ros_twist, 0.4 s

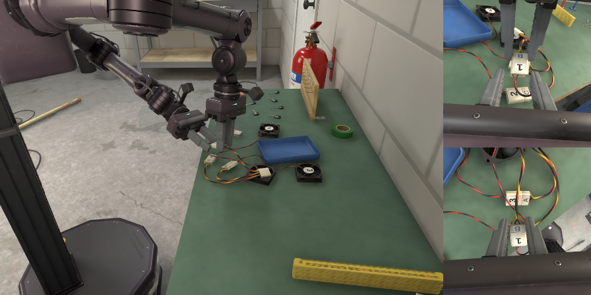R 370 -431 61, -18 -10 -98, -93 -30 20, 22. L 356 -392 43, 21 -91 -35, -94 -29 20, 35. Camera -35 -1025 491, 47 71 -52, 82 -57 -3

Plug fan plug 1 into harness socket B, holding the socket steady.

right_twist: {linear: {x: -0.001, y: -0.010, z: 0.000}, angular: {x: -0.01, y: -0.02, z: -0.12}}
right_gripper: {position: 0.000}
left_twist: {linear: {x: -0.006, y: 0.033, z: 0.020}, angular: {x: 0.00, y: 0.00, z: 0.00}}
left_gripper: {position: 0.035}
